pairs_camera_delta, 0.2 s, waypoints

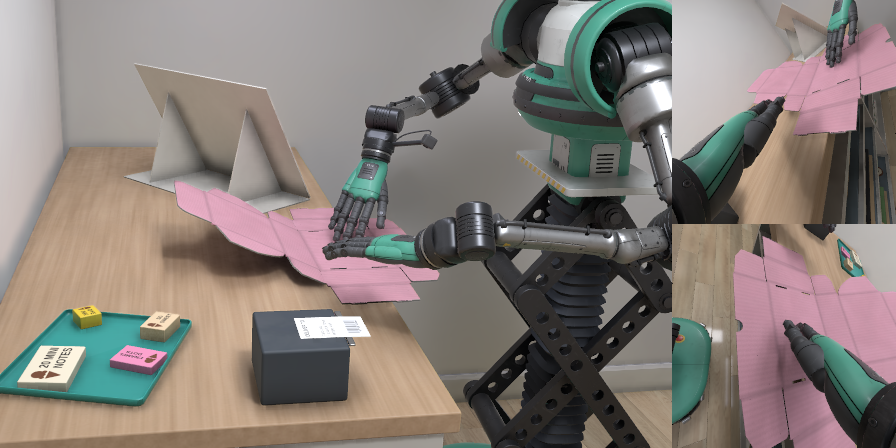R 72 10 1675, 3 88 47, -42 43 -80, 30, tips 56 104 74, 27 143 96, 5 155 101, -18 145 97, -39 120 88. L 67 107 1276, -30 81 51, 68 55 -49, 30, tips 56 -103 75, 27 -144 97, 5 -153 102, -18 -145 97, -40 -122 85. Base. Camera 1403, 5 -95 -31

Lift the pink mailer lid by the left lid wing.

R: position x=+1 y=+12 z=+7 rotation rx=+3.0 ry=+0.7 rz=-1.8 grip=-1 thumb thumb_x=+0 thumb_y=+0 thumb_z=+0 index index_x=+0 index_y=+0 index_z=+1 middle middle_x=+0 middle_y=+0 middle_z=-1 ring ring_x=+1 ring_y=+0 ring_z=+0 little little_x=+0 little_y=+2 little_z=-3 | L: position x=+0 y=+1 z=+0 grip=-1 thumb thumb_x=+0 thumb_y=+0 thumb_z=-1 index index_x=+0 index_y=+0 index_z=+0 middle middle_x=+0 middle_y=+0 middle_z=+0 ring ring_x=+0 ring_y=+1 ring_z=+0 little little_x=+0 little_y=+0 little_z=+0 | base forward=+0 left=+0 turn_left=+0.0
